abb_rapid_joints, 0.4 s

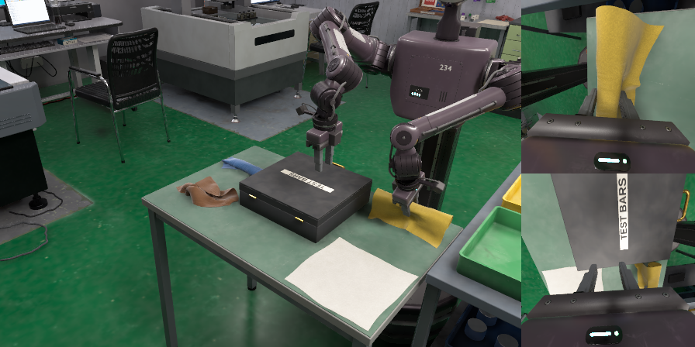R joints 121 16 -131 72 -72 42 58, 575 -158 209, -9 2 -100, -99 14 9, 40. L joints 103 8 -126 80 -73 42 58, 421 73 65, -46 7 -89, 88 -13 -46, 39. Torso joints 666. Base. Camera 1616 320 797, -73 -49 -48, -56 83 1
T_ROB_R: MoveAbsJ [121.1,16.1,-130.7,72.1,-72.4,41.8,58.5], vmax, fine, tool0;
T_ROB_R: g_MoveTo 39.9;
T_ROB_L: MoveAbsJ [102.6,7.6,-126.0,80.2,-72.7,42.1,57.8], vmax, fine, tool0;
T_ROB_L: g_MoveTo 39.0;
Set_torso [665.6];
Set_base [0.0,0.0,0.0];

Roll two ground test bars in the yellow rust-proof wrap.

T_ROB_R: MoveAbsJ [121.1,16.2,-130.7,72.2,-72.4,41.7,58.5], vmax, fine, tool0;
T_ROB_L: MoveAbsJ [102.4,5.0,-127.7,76.7,-75.5,47.5,54.4], vmax, fine, tool0;
T_ROB_L: g_MoveTo 31.4;
Set_base [-0.1,0.2,0.0];
